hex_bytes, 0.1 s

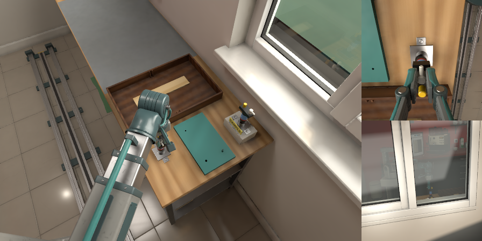R -78 744 373, 0 100 0, -86 0 -51, 13. Base. Camera 1659, -1 85 53, 100 1 0

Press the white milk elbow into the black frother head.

80180081D800800800FFF800800800
